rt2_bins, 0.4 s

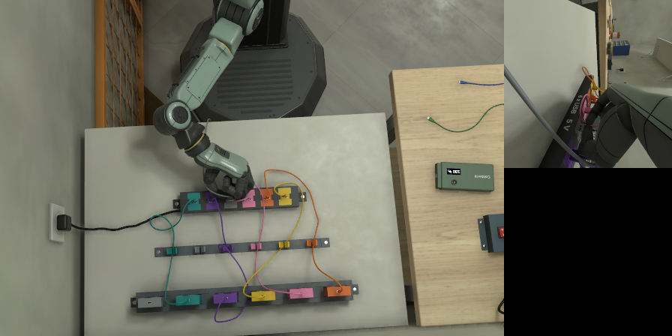R 619 -96 895, 77 -1 -64, 6 100 5, 2, tips 22 40 130, 24 68 132, 8 54 76, -14 51 68. Base. Camera 819 -61 2269, -20 2 -98, 6 100 0

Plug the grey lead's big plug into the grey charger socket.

0 128 127 128 141 129 128 255 128 128 128 128 128 128 128 128 128 128 128 128 128 128 128
